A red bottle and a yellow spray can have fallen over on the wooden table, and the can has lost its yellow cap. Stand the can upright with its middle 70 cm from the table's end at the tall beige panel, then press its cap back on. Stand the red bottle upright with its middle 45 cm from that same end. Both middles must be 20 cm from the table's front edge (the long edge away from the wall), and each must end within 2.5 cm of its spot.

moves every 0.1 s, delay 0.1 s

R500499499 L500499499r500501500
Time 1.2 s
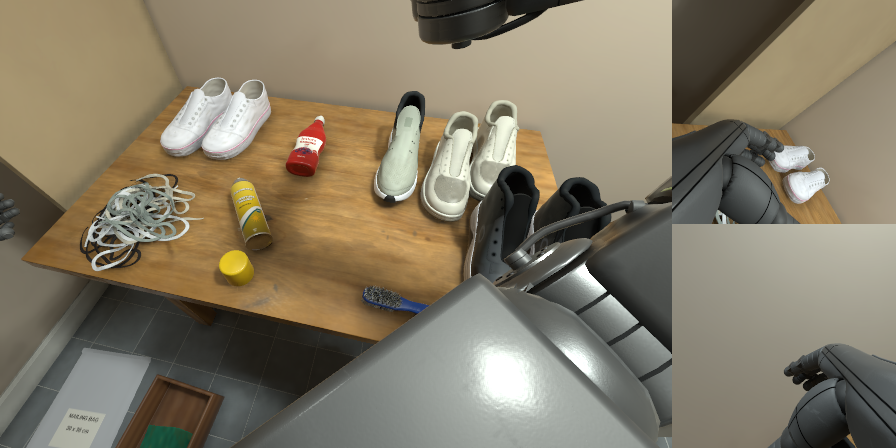C555 R518525365447533578579486560081t513490603i518589604m503590605r489590602l476588586e590498292 L391574303570503571571481432081t513510603i518411604m503411605r489410602l476412586e411614205

L503501501501502503500t500499500i500501500r500504500l500503501
L507503505502506506500t500490503i500505502m500503501
L511505510503510511500t500498501i500502501m500503500r500502500l500501501
R501500499 L515507514504514514500t500499501i500502501m500503500r500501500l500502501
L517508516505516517500
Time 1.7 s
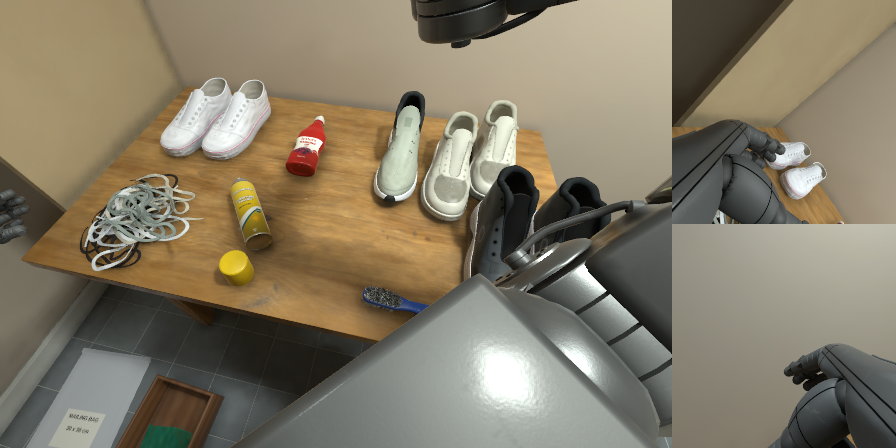C555 R518525365447533578579486560081t513490603i518589604m503590605r489590602l476588586e590498292 L394575305574507567567488427079t513505605i518414605m503413606r490414602l476414587e410614206

L518509516505517518500m500501500l500501500
L519509516505517518500l500500501
L519509516505517518500
L519509517506517518500
L519510517506517518500l500499500
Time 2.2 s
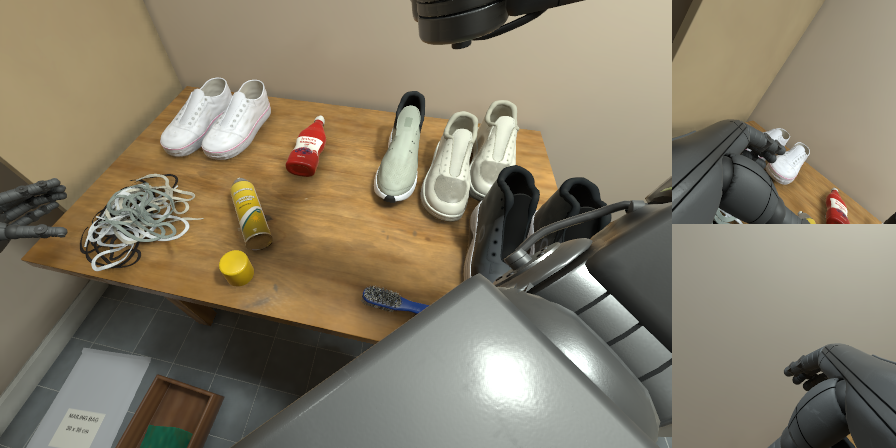C555 R518525365447533578579486560081t513490603i518589604m503590605r489590602l476588586e590498292 L401580312584523549548508413080t513507604i518415605m503414605r490414602l476416588e407611213

L520509518505517518500
L521509518505517518500e490487521
L522509518505517518500e488484520
L522510518505517518500e488483520
L522510518505517518500e487481520
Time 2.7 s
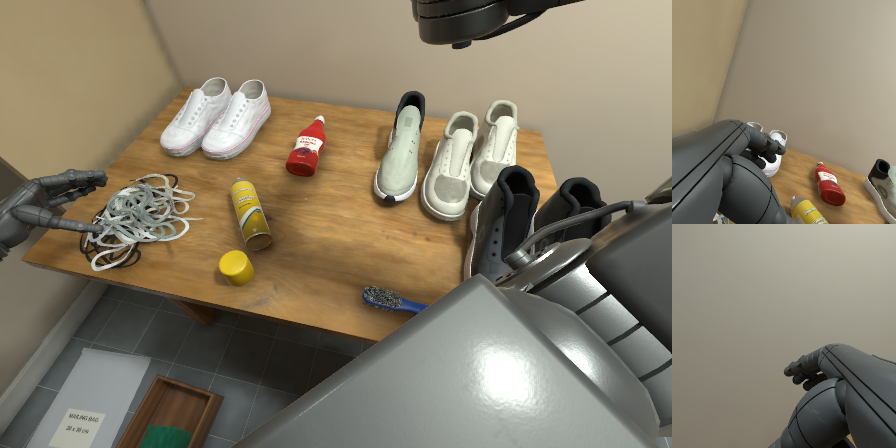C555 R518525365447533578579486560081t513490603i518589604m503590605r489590602l476588586e590499292 L410584319586541531523524405080t513507604i518415605m503414605r490414602l476415588e404607222

L522510519506517518500e488480522
L522510519506516519500e487478522
L523510519506516519500e490478523
L523510518505517519500e491476524
L523510518505517518500e493476526
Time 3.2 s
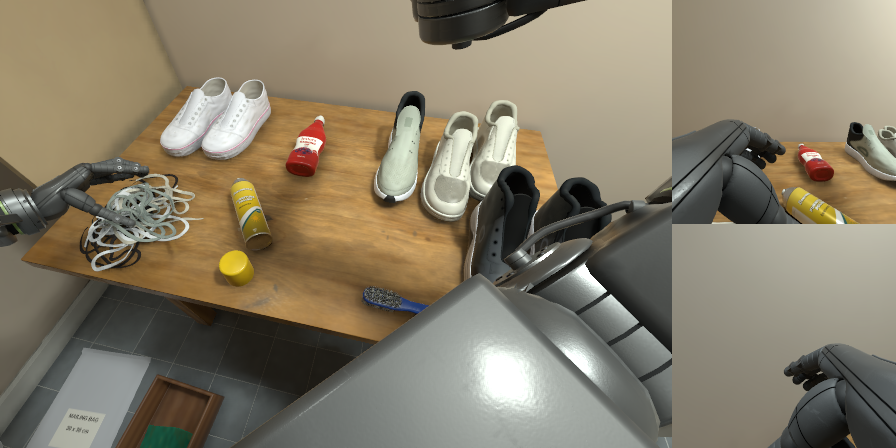C555 R518525365447533578579486560081t513490603i518589604m503590605r489590602l476588586e590499292 L418589326578560515493533406080t513507604i518415605m503414605r490414602l476415588e400599230

L523510518505517518500e494475527
L523510518505517518500e498476527
L523510518506517518500e499474528
L523510518506517518500e502474529
L524510518506516518500e503473529
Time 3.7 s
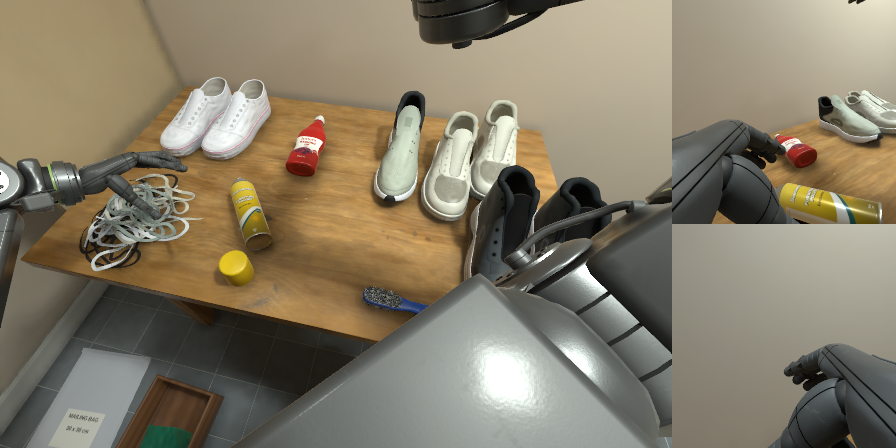C555 R518525365447533578579486560081t513490603i518589604m503590605r489590602l476588586e590498292 L427594333563577503463534414080t513507604i518415605m503414605r490414602l476415588e398589241

L524510517505516519500e507474530
L524510517505516519500e509473530
L523511517505517519500e514475531
R500499498 L523511517506517518500e516476531
L523510517506517518500e517473530
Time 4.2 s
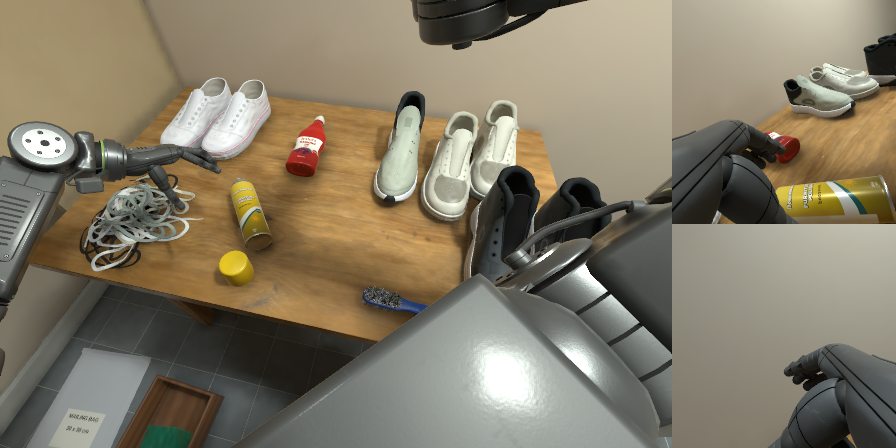C555 R518525365447533578579486560081t513490603i518589604m503590605r489590602l476588586e590498292 L436600340542591496436526428080t513507604i518415605m503414605r490414602l476415588e400579253

L524510516506517518500e518470530
L524510516506517518500e520469528
L523510516505517519500e526471529
L522510516506517519500
L521509514505515517500
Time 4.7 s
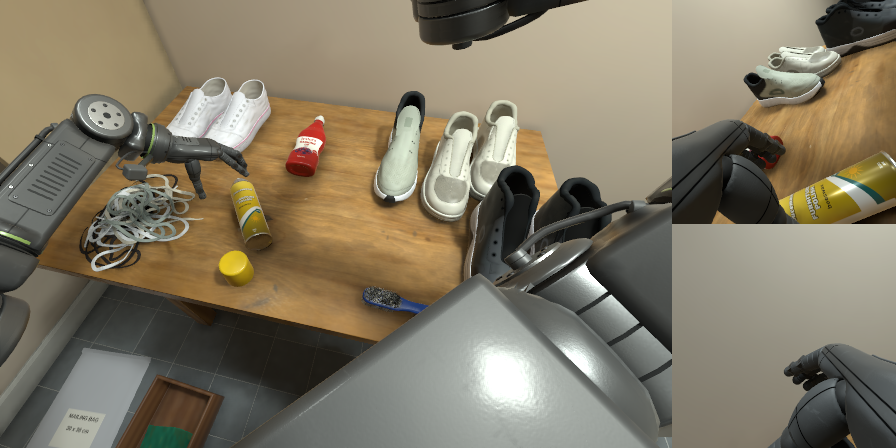C555 R518525364447533578579486560081t513490603i518589604m503590605r489590602l476588586e590498291 L445604347517598496416513447080t513507604i518415605m503414605r490414602l476415588e408568264

L518508512505513515500
L513506508503510511500
hold
hold
hold
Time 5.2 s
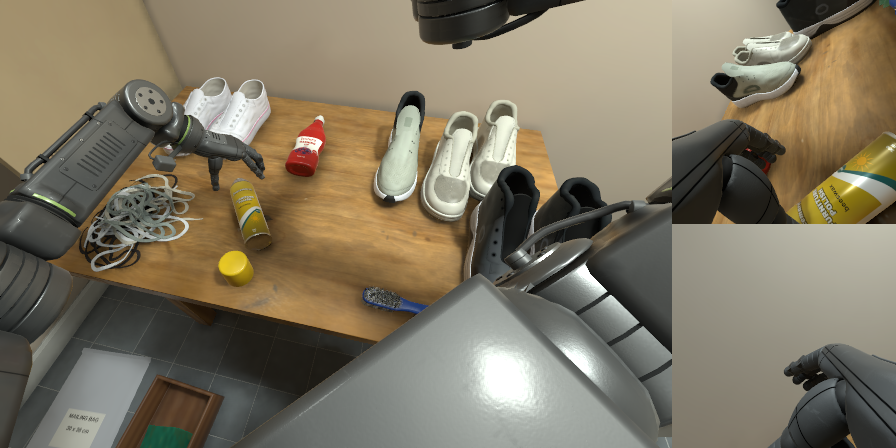C555 R518525364447533578579486560081t513490603i518589604m503590605r489590602l476588586e590498291 L450607352500600499408500461080t513507604i518415605m503414605r490414602l476415588e418563272

L500499499501500500500
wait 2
L500499498
hold
L500501498
L501509498
L501518497
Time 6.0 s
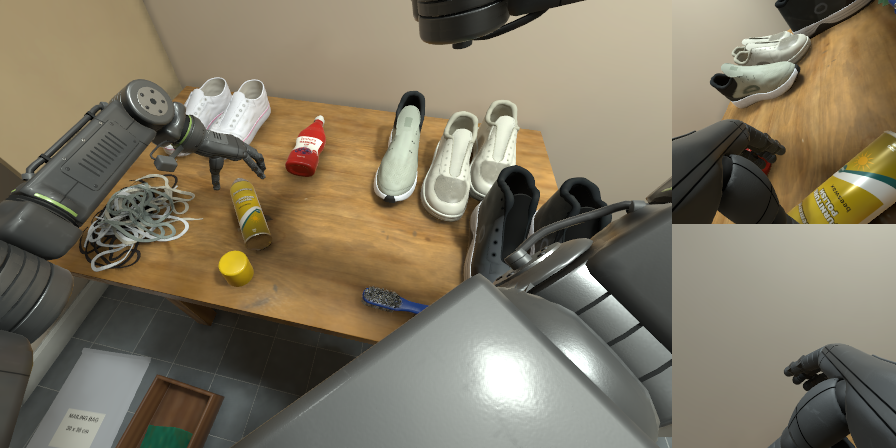C555 R518525364447533578579486560081t513490603i518589604m503590605r489590602l476588586e590498291 L450608352500600500408500461080t513507604i518415605m503414605r490414602l476415588e418563272

L501528497500501500500
L501534496e507512501
L502537496500501500500e509510502
L502537496e509509502
L502533497e511509503
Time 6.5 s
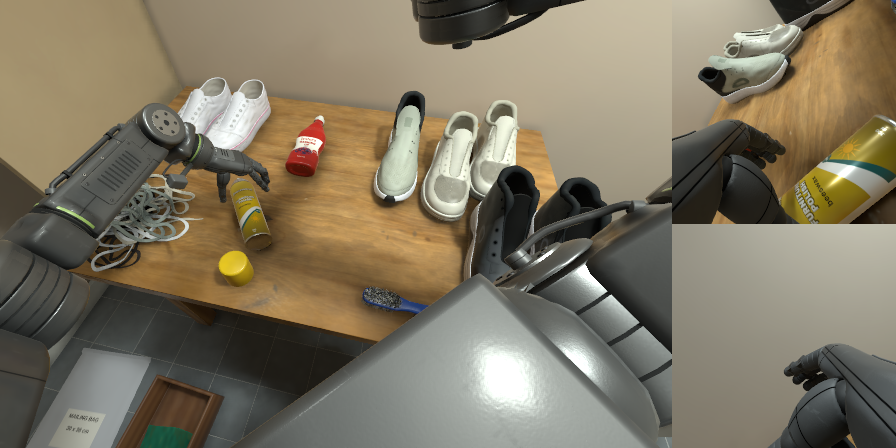C555 R518525364447533578579486560081t513490603i518589604m503590605r489590602l476588586e590498291 L451618351500600500407500462080t513507604i518415605m503414605r490414602l476415588e420568272

L501527497
L500517497
L500509498
hold
L500500498500501500500
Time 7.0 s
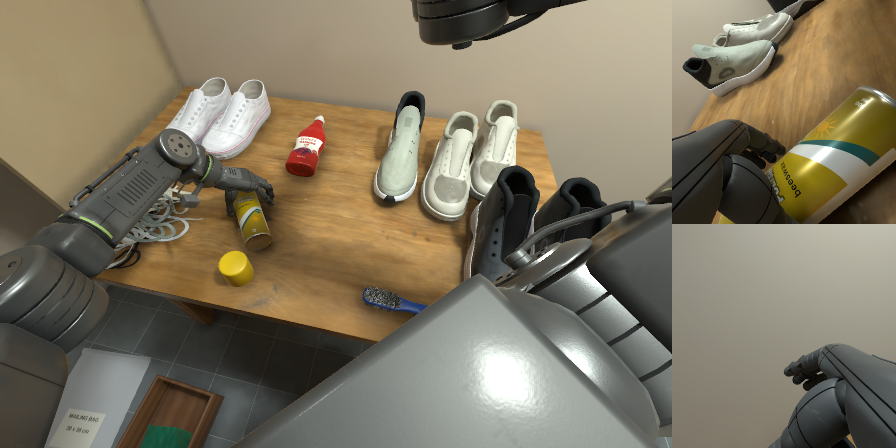C555 R518525364447533578579486560081t513490603i518589604m503590605r489590602l476588586e590498291 L451629351500600500407500462080t513507604i518415605m503414605r490414602l476415588e423571272

hold
hold
hold
Lt500495501i500501500m500503500r500503500l500503501
Lt500493501i500503500m500504500r500505500l500504502
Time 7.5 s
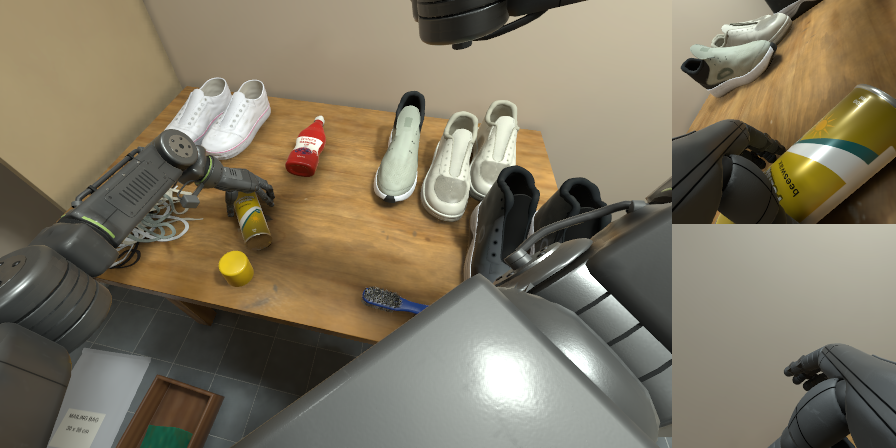C555 R518525364447533578579486560081t513490603i518589604m503590605r489590602l476588586e590498291 L451629351500600500407500463080t513507604i518415605m503414605r490414602l476415588e424571272

Lt500494500m500504500r500505500l500504502
Li500504500m500504500r500505500l500505502
Lt500497500i500504500m500505500r500505500
Lt500496500i500504500r500505500l500504502
Lt500495500i500503500m500505500r500505500l500505501
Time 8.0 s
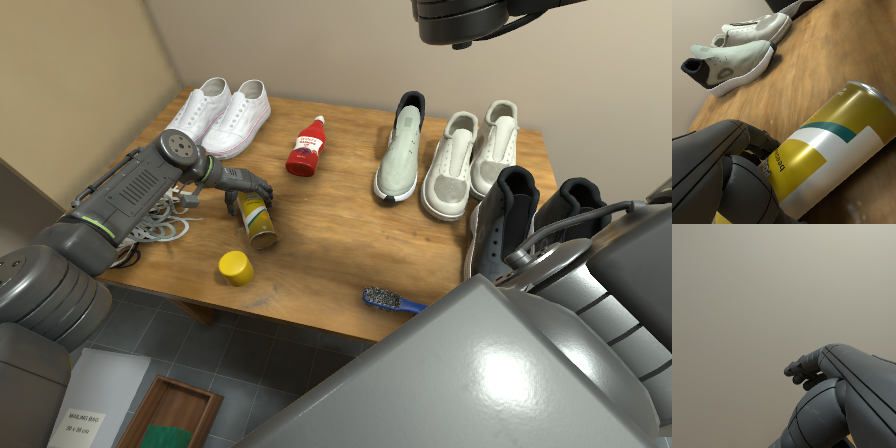C555 R518525364447533578579486560081t513490603i518589604m503590605r489590602l476588586e590498291 L451629351500600500407500463066t513500605i518421606m503421605r490422602l477423591e424571272

Li500503500m500505500r499500500l500502501
Lt500496500i500504500m500505500r500499500l500499500
Lt500496500m500505500
Lt500496500i500503500m500500499
Lt500496500i500503500m500499500
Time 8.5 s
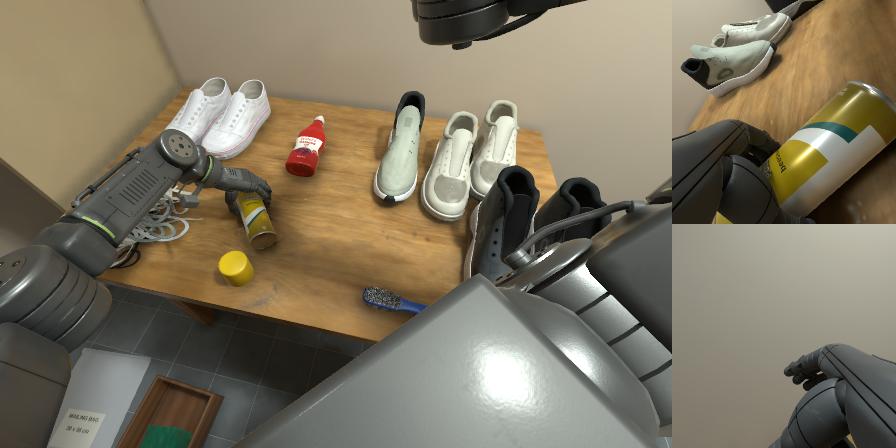C555 R518525364447533578579486560081t513490603i518589604m503590605r489590602l476588586e590498291 L451629351500600500407500463054t513493605i518426606m504427606r489423602l477425592e424571272

Lt500501500i500503500
Lt500501500i500499500m500501500
Lt501487499i500505500m500504500r500502500l500501500
Lt502474496i500512499m500508499r500504500
Lt502466492i500517499m500510499r500505500l500501500
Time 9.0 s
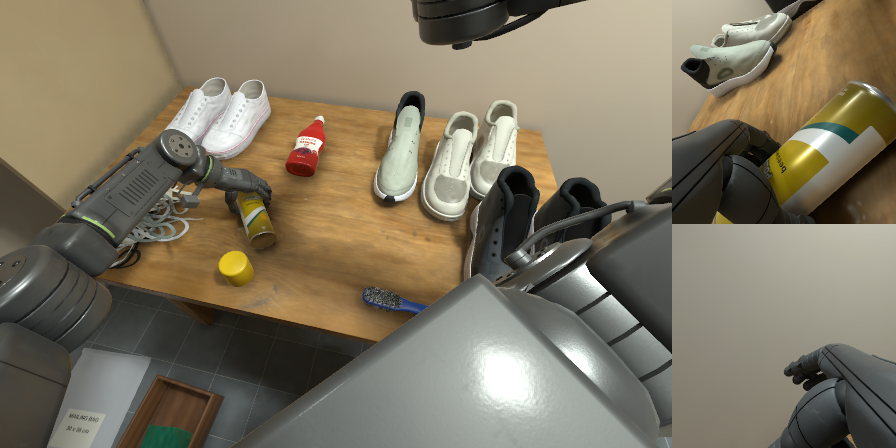C555 R518525364447533578579486560081t513490603i518589604m503590605r489590602l476588586e590498291 L451629351500600500407500463051t513491605i518427606m504427605r490423602l477426592e424571272

Li500517498m500510498r500505500
Lt502467491i500520497m500512498r500505500
hold
hold
Li499519498r500504500
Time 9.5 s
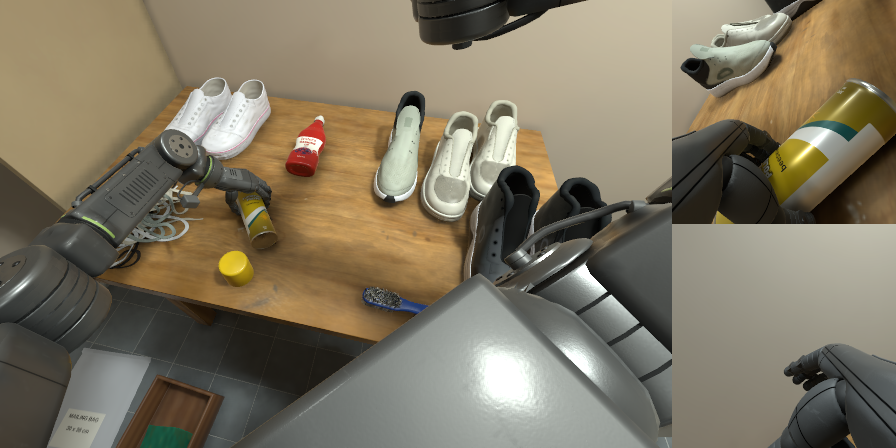C555 R518525364447533578579486560081t513490603i518589604m503590605r489590602l476588586e590498291 L451629351500600500407500463049t514490605i518428605m503428605r489428602l477427592e424571272

hold
hold
hold
L500498498
L500497497
Lt500467490
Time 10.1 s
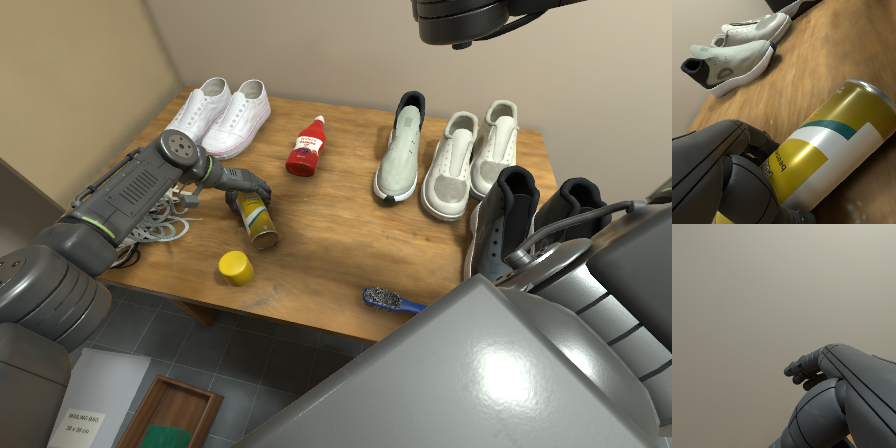C555 R518525364447533578579486560081t513490603i518589604m503590605r489590602l476588586e590498291 L451629351500600500407500463049t514489605i517428605m503428605r489428602l477428592e424571272

hold
hold
hold
L500482498
L501465499502500500500
L508450503507502500500t499467491r501504500
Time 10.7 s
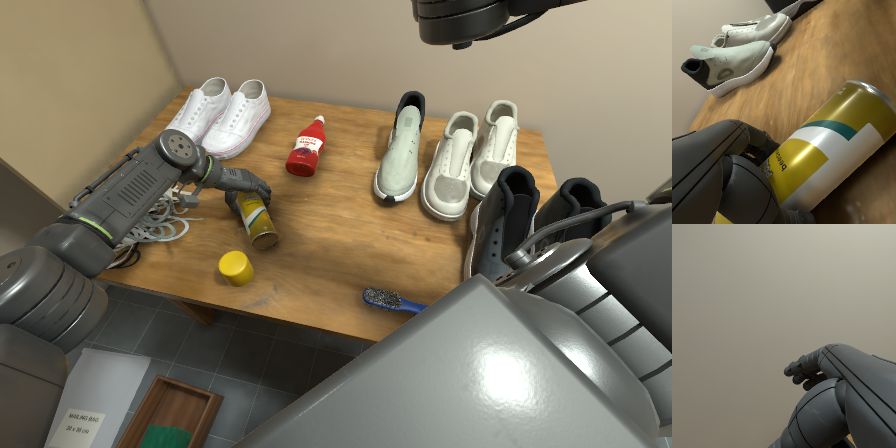C555 R518525364447533578579486560081t513490603i518589604m503590605r489590602l476588586e590498291 L451628350500600500407500463049t514489604i517428605m503428605r489428602l477427592e422571272

L516445506512504500500e484479497
L524450510518506500500e488482499
L529458513521508500500e494488499
L531466513523508499500e496494499
L532470513524509499500e498498498
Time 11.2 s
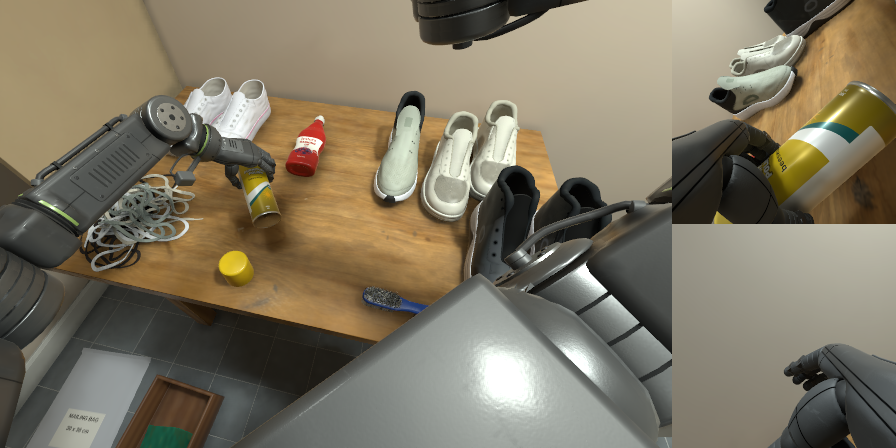C555 R518525364447533578579486560081t513490603i518589604m503590605r489590602l476588586e590498291 L457609354500599516405505469049t512489605i517428605m503428605r490428602l477427592e416563271

L533474508525509499500e496502497
L534479502525509499500e494505496
L535484494525509500500
L536488488525509500500
L537491484524509500500
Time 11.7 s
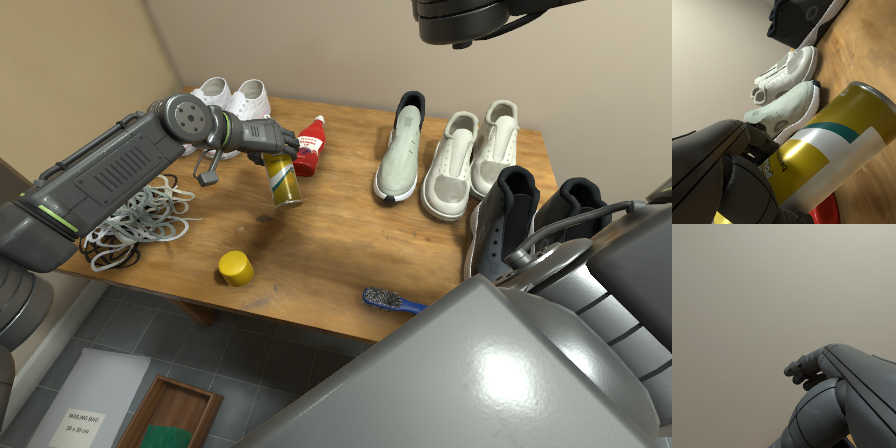C555 R518525364447533578579486560081t513490603i518589604m503590605r489590602l476588586e590498291 L471600359504588548402514484049t512489605i517428605m503428605r490428602l477426592e414564269

L538492483524510499500
L538493482524510499500
L538493482524510499500
L538494482524510500500
L538494482524510500500
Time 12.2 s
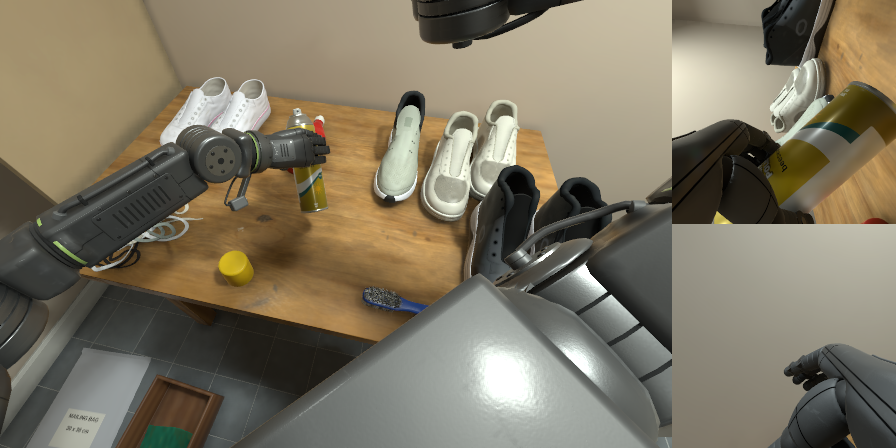C555 R518525364447533578579486560081t513490603i518589604m503590605r489590602l476588586e590498291 L486596354512567573401516501049t512489605i517428605m503428605r490428602l477426592e411569266

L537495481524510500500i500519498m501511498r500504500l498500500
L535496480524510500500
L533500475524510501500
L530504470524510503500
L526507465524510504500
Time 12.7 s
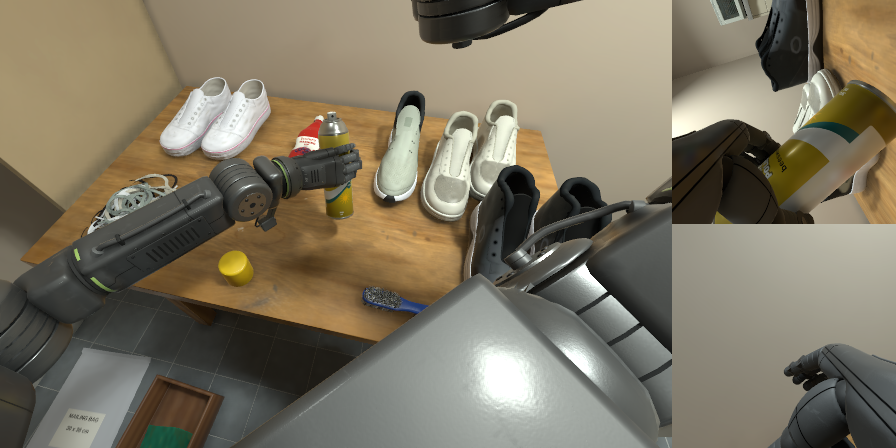C555 R518525364447533578579486560081t513490603i518589604m503590605r489590602l476588586e590498291 L500594348523540589403512519049t512490605i517428605m504428605r490428602l476427592e413577265

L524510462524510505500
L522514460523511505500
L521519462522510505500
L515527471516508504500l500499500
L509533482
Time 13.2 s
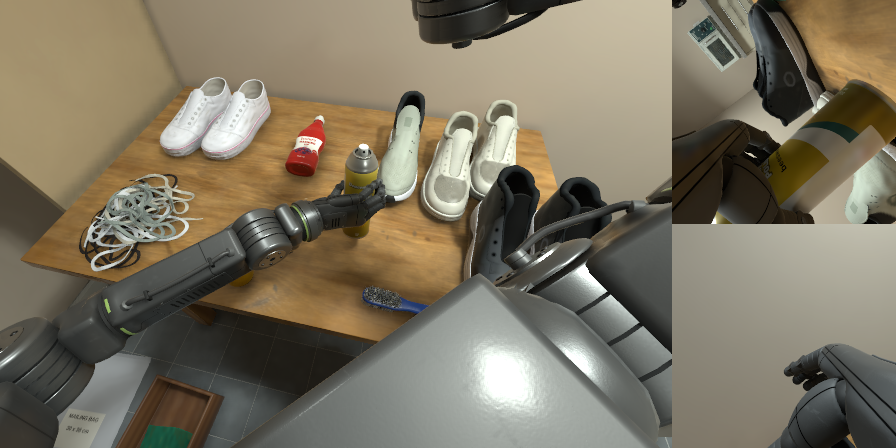C555 R518525364447533578579486560081t513490603i518589604m503590605r489590602l476588586e590498291 L511598334534512593406497534049t513490605i518428605m504428605r490428602l476427592e414589258

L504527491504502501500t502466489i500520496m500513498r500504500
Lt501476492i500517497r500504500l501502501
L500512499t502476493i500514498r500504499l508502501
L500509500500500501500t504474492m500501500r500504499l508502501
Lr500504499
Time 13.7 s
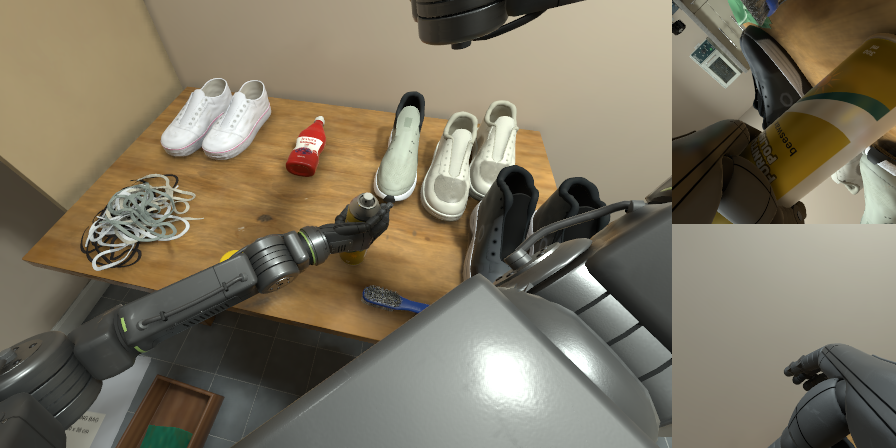C555 R518525365447533578579486560081t513490603i518589604m503590605r489590602l476588586e590498293 L513605330538504593408493538026t511480602i518440603m504443603r490434602l468423591e415592257

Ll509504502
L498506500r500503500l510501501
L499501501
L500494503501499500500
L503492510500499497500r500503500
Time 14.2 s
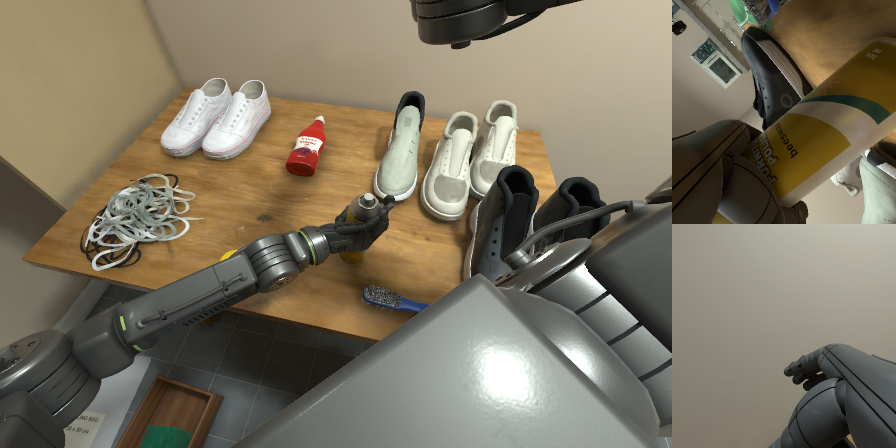C555 R518525365447533578579486560081t513490603i518589604m503590605r489590602l476588586e590498292 L514605330538505592408493538026t513480602i518440604m504443603r490438601l467421590e415592257

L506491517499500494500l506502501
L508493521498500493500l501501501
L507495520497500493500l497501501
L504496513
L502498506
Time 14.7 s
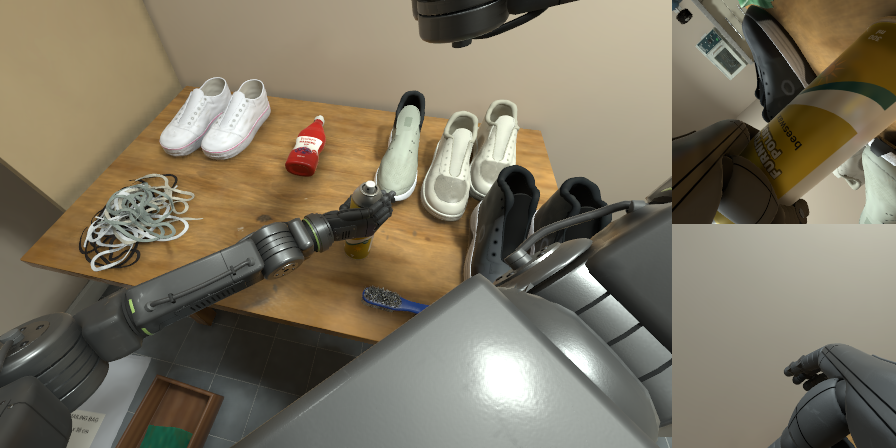C555 R518525365447533578579486560081t513490603i518589604m503590605r489590602l476588586e590498291 L516602336538505592408500538026t514480602i518439604m504443603r490440601l473422591e418588261

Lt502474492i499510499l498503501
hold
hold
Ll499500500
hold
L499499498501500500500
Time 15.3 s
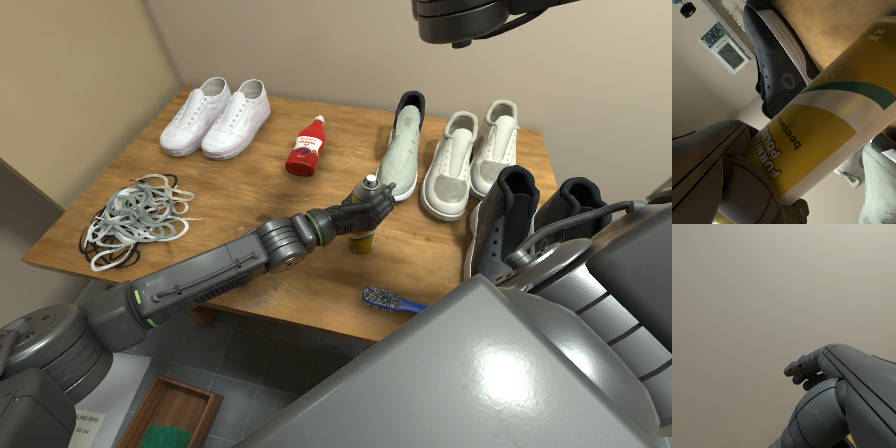C555 R518525364447533578579486560081t513490603i518589604m503590605r489590602l476588586e590498291 L516602337538505592408502538026t514480602i517438604m504443603r490440601l470424592e419587263

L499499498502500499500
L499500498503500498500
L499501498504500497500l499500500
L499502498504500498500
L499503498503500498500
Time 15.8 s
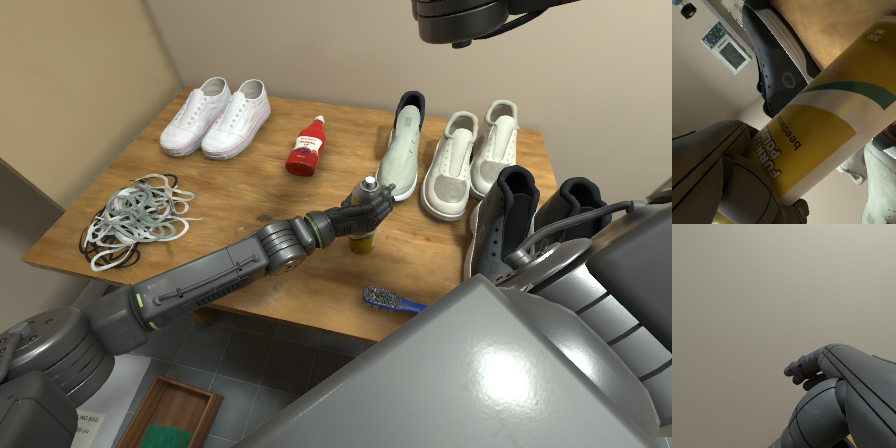C555 R518525364447533578579486560081t513490603i518589604m503590605r489590602l476588586e590498291 L516602337538501592408503538026t514480602i517438604m504443603r490440601l469423591e419588262

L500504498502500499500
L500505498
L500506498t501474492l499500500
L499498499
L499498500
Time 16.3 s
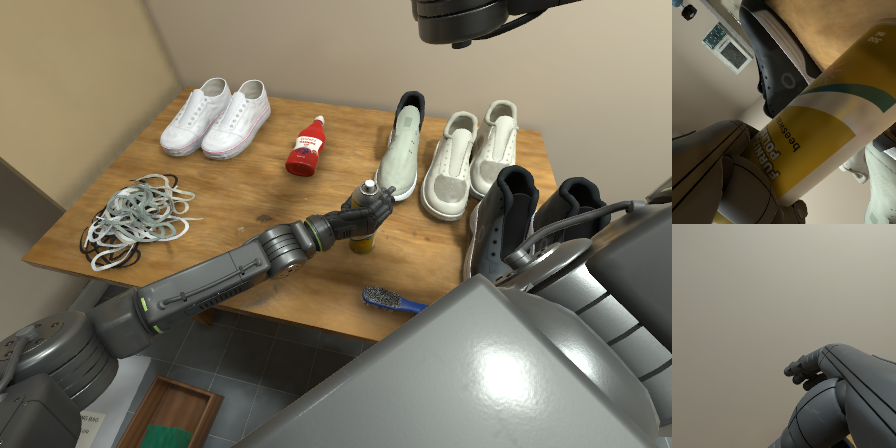C555 R518525365447533578579486560081t513490603i518589604m503590605r489590602l476588586e590498292 L516604337538498592408503538026t512480602i517438604m504443603r490440601l467422591e420590262

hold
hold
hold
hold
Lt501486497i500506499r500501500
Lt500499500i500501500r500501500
